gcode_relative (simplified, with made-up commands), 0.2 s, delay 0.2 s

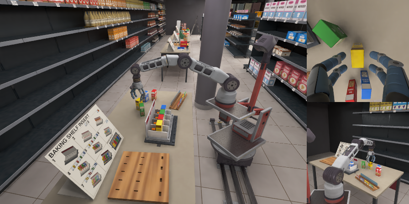R 956 -365 116, -1 0 -100, 52 -85 0, 57, tips 18 -36 147, 18 37 147, -18 36 146, -18 -36 147. Base. Camera 1408 766 747, -41 -77 -49, -87 48 -4

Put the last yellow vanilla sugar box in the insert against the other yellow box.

G91 G1 X0.0 Y0.3 Z-3.3 A0.0 B0.0 C0.0 S40.2
M100 (thumb) 0.0 4.4 0.0
M100 (index) 0.0 -4.0 0.0
M100 (middle) 0.0 -4.0 0.1
M100 (ring) 0.0 4.0 0.1
